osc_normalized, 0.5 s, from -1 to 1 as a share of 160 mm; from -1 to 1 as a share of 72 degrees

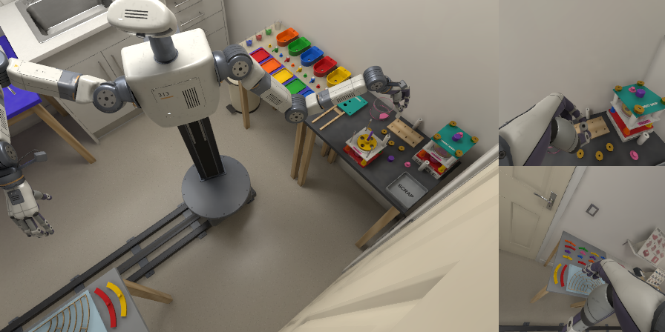R 390 -487 405, 0 0 -100, 100 0 0, 96, tips 15 -12 123, 21 106 124, 4 106 125, -13 107 122, -28 104 102. L 291 855 229, 48 23 -85, 38 -92 -3, 5, tips 15 -33 124, 16 -60 125, 7 -45 65, -10 -42 58, -22 -42 52. Base. Camera 891 60 1276, -46 9 -88, 30 95 -6

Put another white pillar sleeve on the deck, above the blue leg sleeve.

[0.000, 0.000, 0.000, 0.000, 0.000, 0.000, -1.00, 0.000, 0.000, 0.000, 0.000, 0.000, 0.000, 0.000, 0.000, 0.000, 0.000, 0.000, 0.000, 0.000, 0.000, 0.000, -0.167, -0.556, 0.052, -0.004, 0.000, -0.033, 1.00, 0.000, -0.007, -0.001, 0.000, 0.006, 0.000, 0.000, 0.000, -0.007, 0.001, -0.005, -0.010, 0.000, 0.000, 0.000, 0.000, 0.000, 0.000]
